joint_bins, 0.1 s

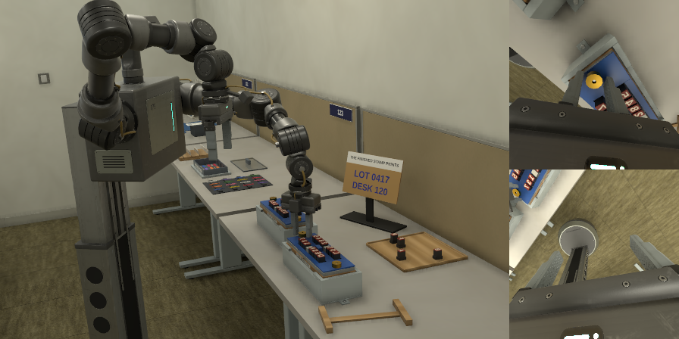R joints -29 140 48 121 -70 39 161, 420 -319 428, 0 0 -100, 0 -100 0, 110. L joints 88 -13 -112 55 -71 10 50, 565 -37 105, 0 0 -100, 94 -33 0, 34. Torso joints 836. Base. Camera 871 -1676 750, -25 93 -26, 97 24 -6

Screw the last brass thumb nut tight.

128 128 128 128 128 128 128 255 128 128 127 128 129 129 171 80 128 128 128 128
